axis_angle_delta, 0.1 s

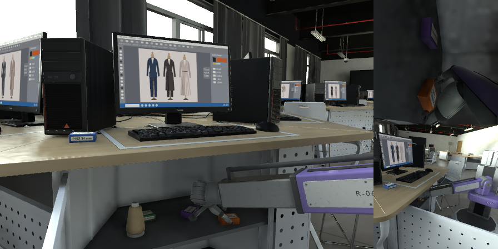R 360 -630 30, -70 -8 -70, 4 -100 8, 73, tips 15 3 122, 24 91 122, 6 91 123, -9 31 78, -19 32 71. Camera 665 366 498, -15 -98 -11, -99 15 1

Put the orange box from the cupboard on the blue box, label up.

position: -0.4 -0.2 -0.8; rotation: 0.99 0.00 0.14 3.6; gripper: 6.5; thumb: 0.0 0.3 0.0; index: 0.0 -0.7 0.1; middle: 0.0 -0.5 0.0; ring: 0.0 0.0 0.0; little: 0.1 0.0 0.0
